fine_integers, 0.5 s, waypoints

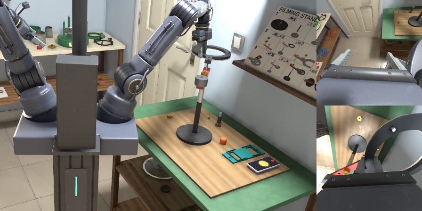R 341 -574 1168, -13 -12 -98, 69 -73 0, 25. L 371 204 1193, 46 -61 -64, -87 -45 -20, 110. Base. Camera -1337 -54 1717, 88 -17 -44, -14 -98 10
34148,-57434,116782,28508,11378,-2525,2459,37109,20394,119331,21733,-14744,11570,11000,0,0,0

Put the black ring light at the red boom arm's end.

34173,-57474,115966,28466,11364,-2495,43,37100,20410,119330,21725,-14741,11586,11000,7,-9,0
